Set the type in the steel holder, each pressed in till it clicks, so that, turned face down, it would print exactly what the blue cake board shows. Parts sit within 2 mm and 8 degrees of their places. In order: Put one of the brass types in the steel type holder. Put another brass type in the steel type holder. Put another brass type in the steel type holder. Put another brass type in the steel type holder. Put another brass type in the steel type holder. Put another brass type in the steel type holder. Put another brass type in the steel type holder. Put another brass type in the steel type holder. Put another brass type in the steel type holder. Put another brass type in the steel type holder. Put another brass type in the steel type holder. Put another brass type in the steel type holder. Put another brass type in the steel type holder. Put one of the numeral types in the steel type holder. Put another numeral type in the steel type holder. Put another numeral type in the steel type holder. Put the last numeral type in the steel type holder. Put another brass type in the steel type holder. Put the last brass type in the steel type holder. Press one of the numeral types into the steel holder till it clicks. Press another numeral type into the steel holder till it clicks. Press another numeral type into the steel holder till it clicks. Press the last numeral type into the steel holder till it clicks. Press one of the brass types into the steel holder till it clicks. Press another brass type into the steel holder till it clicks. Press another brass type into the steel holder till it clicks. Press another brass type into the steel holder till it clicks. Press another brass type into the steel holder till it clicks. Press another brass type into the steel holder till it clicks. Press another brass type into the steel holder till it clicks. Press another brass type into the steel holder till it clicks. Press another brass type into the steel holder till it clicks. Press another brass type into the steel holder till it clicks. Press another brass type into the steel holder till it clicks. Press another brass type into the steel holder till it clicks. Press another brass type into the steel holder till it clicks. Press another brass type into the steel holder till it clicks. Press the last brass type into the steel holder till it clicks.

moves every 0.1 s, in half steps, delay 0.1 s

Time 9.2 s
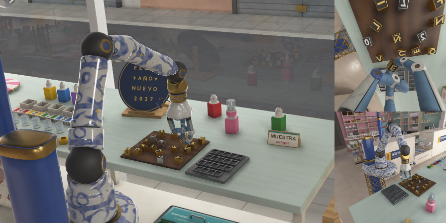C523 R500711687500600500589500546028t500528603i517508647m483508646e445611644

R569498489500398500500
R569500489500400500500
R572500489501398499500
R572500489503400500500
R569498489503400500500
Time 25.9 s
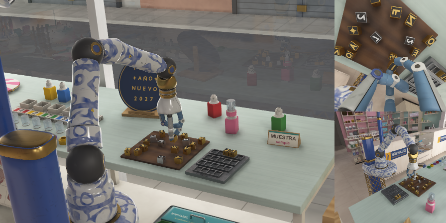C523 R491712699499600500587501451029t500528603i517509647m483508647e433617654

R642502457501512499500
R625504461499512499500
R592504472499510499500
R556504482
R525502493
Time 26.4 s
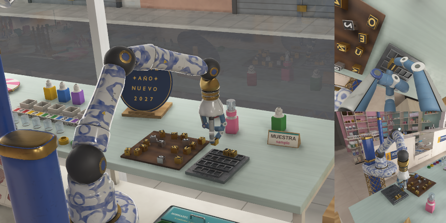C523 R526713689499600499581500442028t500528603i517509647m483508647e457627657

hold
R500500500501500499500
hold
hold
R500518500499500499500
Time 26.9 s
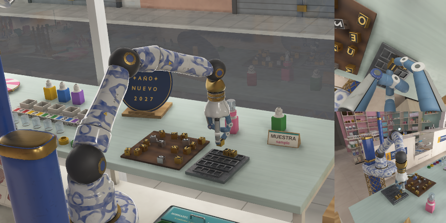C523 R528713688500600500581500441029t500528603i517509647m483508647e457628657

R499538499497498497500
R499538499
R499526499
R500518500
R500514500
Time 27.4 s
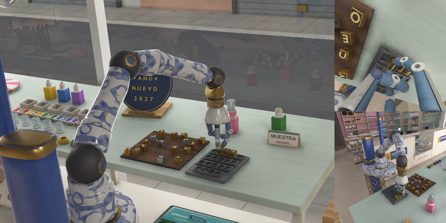C523 R528720688501600499582498442029t500528603i517509647m483508647e458630659

hold
hold
R500500500
hold
Ri506504500m494504500
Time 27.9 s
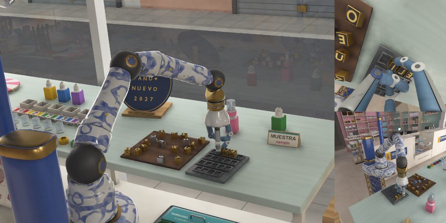C523 R528722688501600499582498442028t500528603i517509647m483508647e458631659

Ri510506500m490506500
Ri512507500m488507500
Ri507504500m492504500
Ri499500500m500501500
R500500500i495498500m504499500
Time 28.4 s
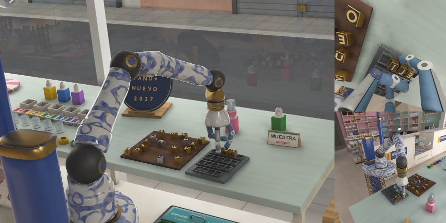C523 R528722688501600499582498442045t500528603i528515647m472515647e458631659

hold
Ri497499499m503499499
hold
hold
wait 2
R500488500
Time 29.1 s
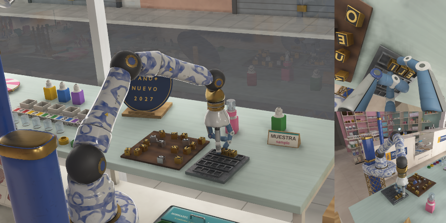C523 R528722688501600499582498442038t500528603i523513646m477513646e458631659

R499474501
R495468506
R485470516499498501500
R462478543499492501500e474500512
R438488573500488500500e460504521
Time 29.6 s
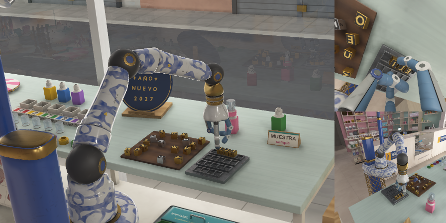C523 R526716691501600498582499443038t500528603i523513646m477513646e455629659

R417496597501486501500e455510524
R405500611501484501500
R406506612501484501500
R413512602501486501500
R438516573501490501500
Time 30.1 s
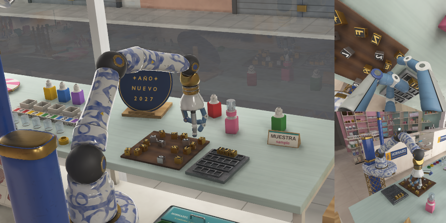C523 R504715718500600499589499455038t500528603i523513646m477513646e444634666

R460514545501494501500
R483510519
hold
R500500500
hold
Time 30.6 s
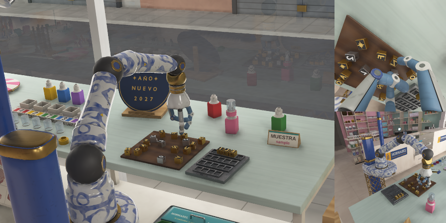C523 R496718726500600499591500458038t500528603i523513646m477513646e443637669

R500502500
R503512500
R503522500
R503524500500502500500
R500520500
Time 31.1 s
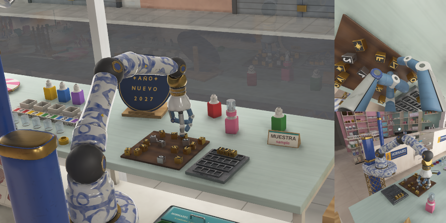C523 R497722726500600499591500458038t500528603i523513646m477513646e443639669

R500512500
R500504500
hold
hold
Ri492496500m508495500
hold
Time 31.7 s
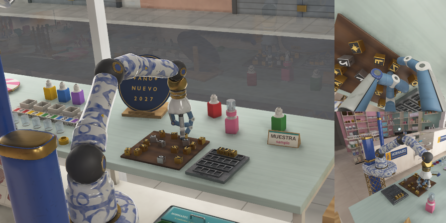C523 R497723726500600500590500457036t500528603i521512646m479512646e443639670

hold
Ri494496500m506497500
Ri491496499m509497499
Ri488495497m512497497
Ri486495495m514498495
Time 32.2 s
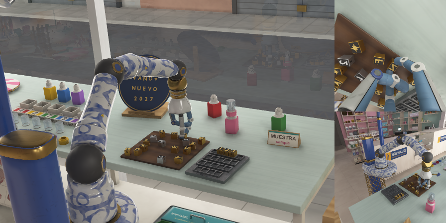C523 R497723726500600500590500457029t500528603i518508649m482508648e443639670

Ri484496492m516498493
Ri484498492m518499492
hold
hold
hold
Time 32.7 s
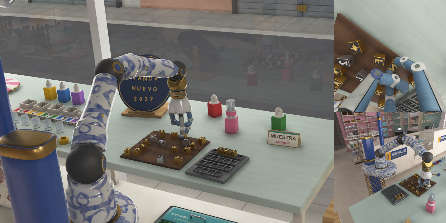C523 R497723726500600499590500457028t500528603i518508648m483508648e443639670

R500482500
R501462499
R504452496
R512454487500502500500
R529466464500506500500
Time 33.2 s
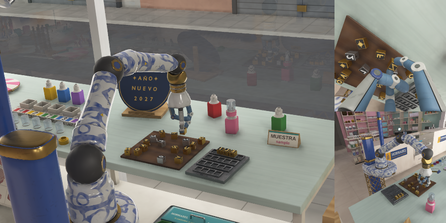C523 R498715725500600500590500457028t500528603i518508648m483508648e444636667

R549478439500510500500
R570488412500514500500e517472475
R581496396500516500500
R583500394500518500500
R575502403500516500500
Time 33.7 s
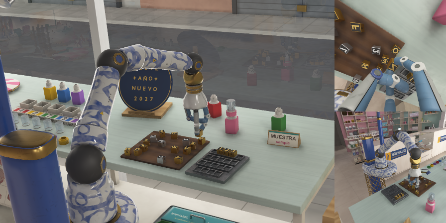C523 R513712705500600500585500447028t500528603i518508648m483508648e448629662

R554504430499512499500
R533504457499506499500
R514502481
hold
hold
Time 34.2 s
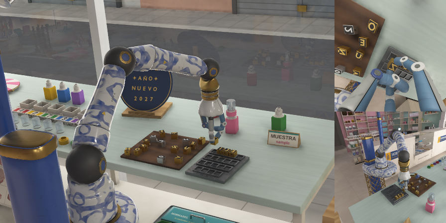C523 R524713692500600500581500441028t500528603i518508648m483509648e454627658

hold
hold
R500518500500502500500
R500536497500504500500
R501538499
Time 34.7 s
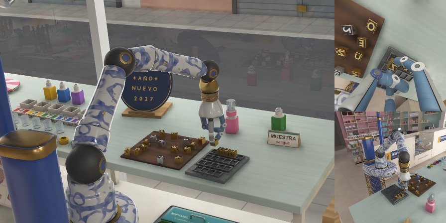C523 R523717692500600500580500440028t500528603i518508648m483509648e454628658

R499528499
R500518500
R500512500
R500506500
hold
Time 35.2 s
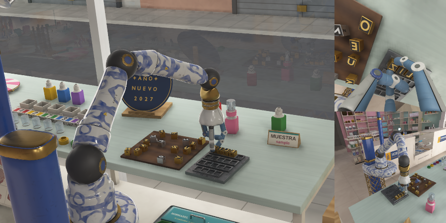C523 R523722691500600500580500440028t500528603i518508648m483508648e455630660

hold
Ri506503500m494503500
Ri510506500m490506500
Ri512507500m488507500
R500500500i507504500m492505500
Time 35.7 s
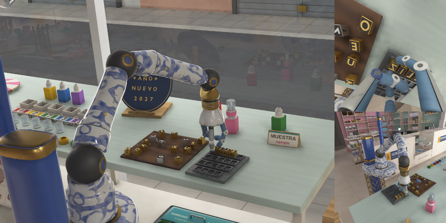C523 R523722691500600500580500440041t500528603i526513647m475513647e455630660

Ri499501500m500501500
Ri495499500m504498500
Ri495499499m504498499
Rm503499499
hold
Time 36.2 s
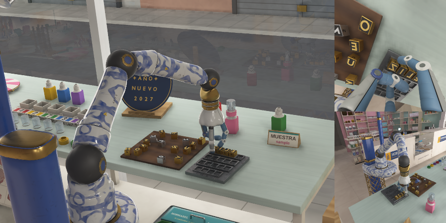C523 R523722692500600500580500440039t500528603i523513647m477513647e455630660

hold
R500486500
R500474500
R497470503500494500500
R491472508500486500500
R480480520500466500500
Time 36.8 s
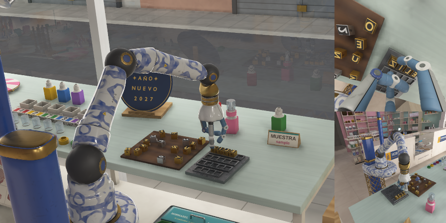C523 R523717692500600500582500442038t500528603i523513646m477513647e454628659

R468486533500444500500
R457492545500422500500e485494502
R449498551500410500500
R447500554500404500500
R447500554500404500500
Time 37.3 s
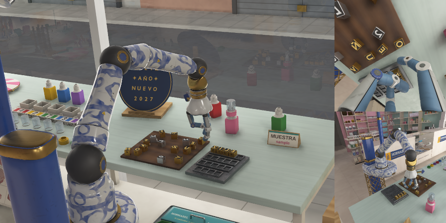C523 R511715704500600500599500511039t500528603i523513646m477513647e450625658

R448498556501404501500
R447498557501402501500
R447500554500404500500
R447502554500404500500
R451506550501410501500
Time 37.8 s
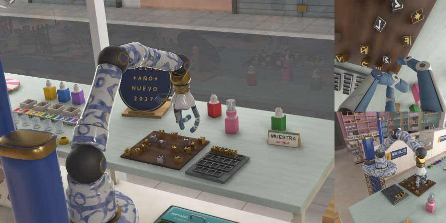C523 R497715719501600500555500584039t500528603i523513646m477513647e449627659

R456512547501418501500
R467514535500440500500
R479514521500464500500
R489508509501482501500
hold
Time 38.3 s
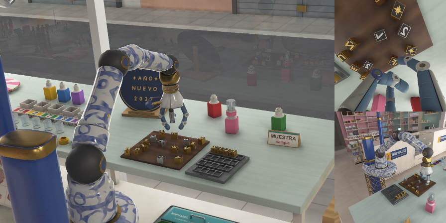C523 R490718727500600500509500600038t500528603i523513646m477513647e449630662

hold
hold
R500512497e493504505
R500522494
R500526494
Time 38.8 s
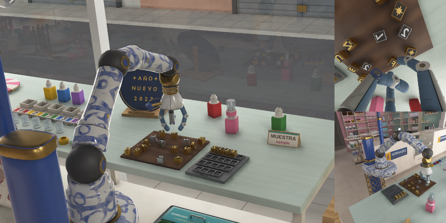C523 R490720726500600500509500600039t500528603i523513646m477513647e449630662

R500522497
hold
hold
hold
R501500499
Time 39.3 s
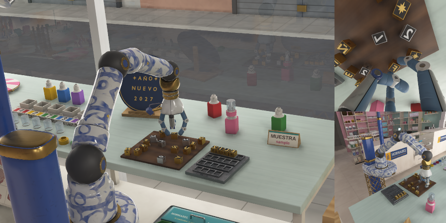C523 R489723726500600500509500600039t500528603i523513646m477513647e449631663

Ri492496500m508495500
hold
hold
Ri494497499m505497499
Ri491496498m508496498
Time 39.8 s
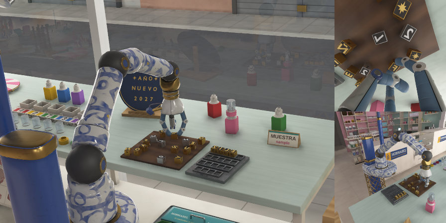C523 R490723726500600500509500600031t500528603i518510647m482509648e449631663

Ri488495497m511496497
Ri486495496m514496496
Ri484495494m516497494
Ri483497492m518498492
hold
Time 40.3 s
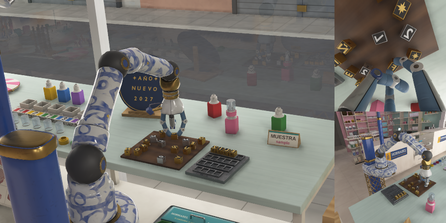C523 R490723726500600500509500600028t500528603i517507648m483508648e449631663

hold
R500482500
R500462500
R503452497500504500500
R509454490500512500500
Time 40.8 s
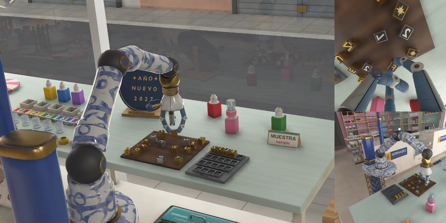C523 R490717726500600500510500599028t500528603i517507648m483508648e448629661

R528466474500530500500
R548478457500552500500
R569490441499574499500
R581496430497590500500
R585500423499596501500
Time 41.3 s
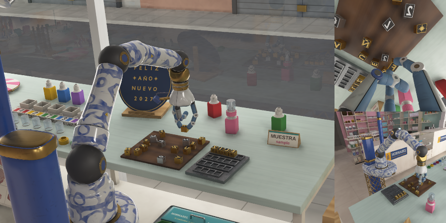C523 R503712714500600500559500581028t500528603i517507648m483508648e451625657

R589500421500598500500
R587498422499596499500
R586498421499598499500e527510497
R587500422499598499500e530516500
R586500424499596499500e537518498
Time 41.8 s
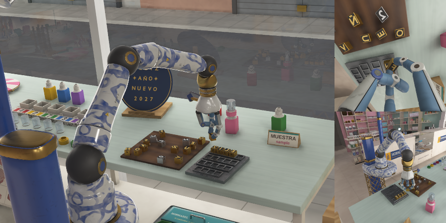C523 R526712693500600500600500503028t500528603i517507648m483508648e459626655

R581502427500592500500e541520496
R572504433500582500500
R554504451499560499500
R535504470499538499500
R515502486
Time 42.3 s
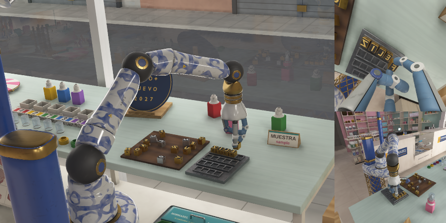C523 R543713678500600500582500443028t500528603i517507648m483508648e468631654

R504500496501504499500
hold
hold
R497518503
R497534503503498497500
